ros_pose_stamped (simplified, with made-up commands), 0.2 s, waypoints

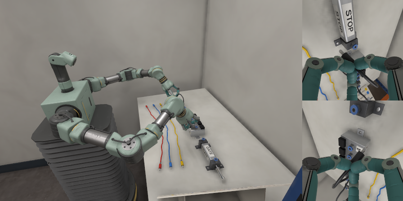R 690 -163 133, 50 32 -81, -85 39 -37, 3, tips 0 -11 132, 5 3 128, -8 7 133. L 690 160 132, 50 -31 -81, 85 38 37, 3, tips 0 11 133, 5 -3 128, -9 -7 133. Base. Camera 419 -860 718, 7 87 -49, 99 -13 -9
right_pose: {position: {x: 0.6900, y: -0.1634, z: 0.1328}, orientation: {x: -0.554, y: 0.772, z: -0.014, w: 0.311}}
right_gripper: {position: 0.0026}
right_thumb: {thumb_x: 0.0000, thumb_y: -0.0113, thumb_z: 0.1320}
right_index: {index_x: 0.0050, index_y: 0.0027, index_z: 0.1276}
right_middle: {middle_x: -0.0081, middle_y: 0.0073, middle_z: 0.1325}
left_pose: {position: {x: 0.6902, y: 0.1601, z: 0.1319}, orientation: {x: 0.555, y: 0.773, z: 0.018, w: 0.308}}
left_gripper: {position: 0.0027}
left_thumb: {thumb_x: 0.0000, thumb_y: 0.0112, thumb_z: 0.1326}
left_index: {index_x: 0.0047, index_y: -0.0027, index_z: 0.1276}
left_middle: {middle_x: -0.0092, middle_y: -0.0067, middle_z: 0.1330}
base: {forward: 0.0000, left: 0.0000, turn_left: 0.000}

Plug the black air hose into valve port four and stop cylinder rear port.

right_pose: {position: {x: 0.6982, y: -0.1392, z: 0.1328}, orientation: {x: -0.482, y: 0.782, z: 0.008, w: 0.396}}
right_gripper: {position: 0.0000}
right_thumb: {thumb_x: 0.0000, thumb_y: -0.0065, thumb_z: 0.1274}
right_index: {index_x: 0.0015, index_y: 0.0015, index_z: 0.1261}
right_middle: {middle_x: -0.0004, middle_y: 0.0007, middle_z: 0.1257}
left_pose: {position: {x: 0.7025, y: 0.1383, z: 0.1319}, orientation: {x: 0.485, y: 0.780, z: -0.010, w: 0.396}}
left_gripper: {position: 0.0000}
left_thumb: {thumb_x: 0.0000, thumb_y: 0.0052, thumb_z: 0.1274}
left_index: {index_x: 0.0019, index_y: -0.0013, index_z: 0.1264}
left_middle: {middle_x: -0.0014, middle_y: -0.0005, middle_z: 0.1265}
base: {forward: -0.0002, left: 0.0000, turn_left: 0.000}
